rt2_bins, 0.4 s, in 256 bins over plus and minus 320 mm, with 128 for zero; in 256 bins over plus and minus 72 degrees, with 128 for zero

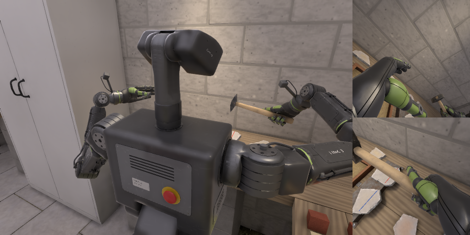R 542 -210 186, -31 47 -83, 95 23 -22, 0, tips 63 97 78, 22 40 73, 5 37 61, -11 34 57, -29 44 70. L 405 316 323, 35 -94 0, -93 -35 6, 96, tips 15 12 123, 21 -106 124, 4 -106 125, -13 -107 122, -28 -104 102. Base. Camera -377 -230 603, 81 42 -41, 45 -89 -2

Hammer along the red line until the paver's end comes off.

0 129 129 131 130 126 127 255 128 128 128 128 128 128 128 128 128 128 128 128 128 128 128 128 128 128 128 128 128 0 128 128 128 128 128 128 128 128 128 128 128 128 128 128 128 128 128 128
